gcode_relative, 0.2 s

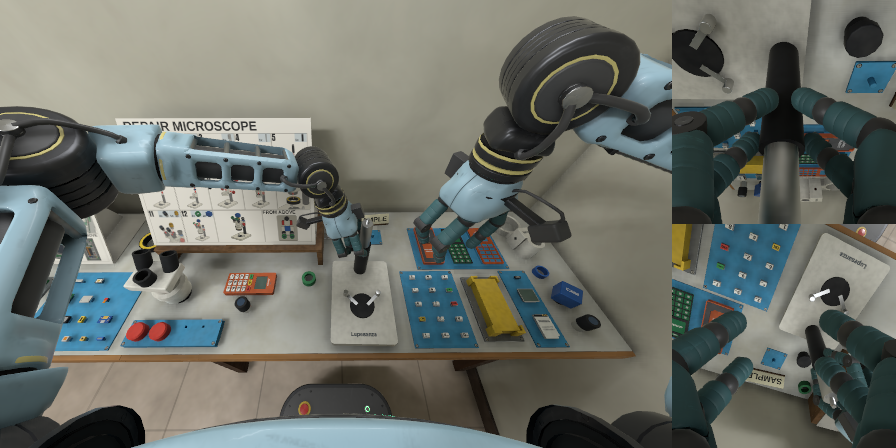R 335 -176 1086, 0 0 -100, -39 92 0, 46, tips 19 -32 131, 19 31 131, -19 31 131, -19 -31 131. L 431 -46 933, -2 -36 -93, 100 -2 -1, 7, tips 19 12 129, 19 -11 128, -19 -24 132, -19 21 131. Base. Head 0 50. Camera 130 -1 1369, 64 0 -77, 0 -100 0

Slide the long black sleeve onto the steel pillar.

T1 G91 G1 X16.0 Y-33.5 Z-14.4 A0.0 B0.0 C-1.1 S55.9
T2 G91 G1 X0.0 Y4.6 Z12.7 A0.0 B0.0 C0.0 S41.6
T2 M100 (thumb) 0.0 12.0 1.4
T2 M100 (index) 0.0 -12.3 1.5
T2 M100 (middle) 0.0 -11.5 2.0
T2 M100 (ring) 0.0 12.7 2.1
